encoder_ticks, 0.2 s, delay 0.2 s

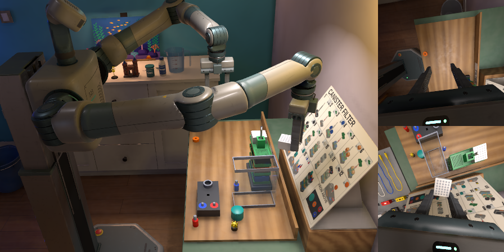R joints 100 14 -91 43 -85 98 -125, 800 -176 1068, 0 0 -100, 42 91 0, 46. L joints 115 40 -108 109 107 -83 -24, 565 200 1050, 0 0 -100, 100 1 0, 63. Torso joints 693. Base. Camera 513 -1119 1720, -5 85 -52, 100 2 -5
3185,2208,1013,2542,1083,3159,620,46,3352,2501,820,3290,3266,1107,1776,63,693,0,0,2048

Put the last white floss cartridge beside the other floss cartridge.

3174,2215,1029,2712,1093,3147,568,42,3352,2501,820,3290,3266,1107,1776,63,693,0,0,2048
